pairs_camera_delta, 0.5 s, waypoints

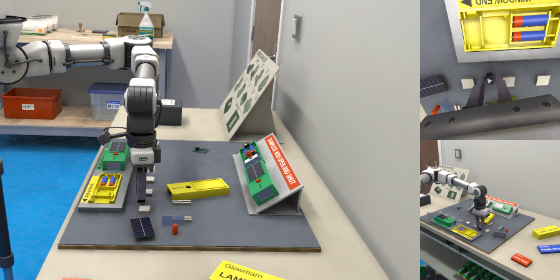R -165 123 1083, -5 94 34, -23 -34 91, 24. Base. Camera 1346, 5 -94 -33

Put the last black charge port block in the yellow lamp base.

position x=+0 y=+0 z=+0 grip=-15 | base forward=+0 left=+0 turn_left=+0.0
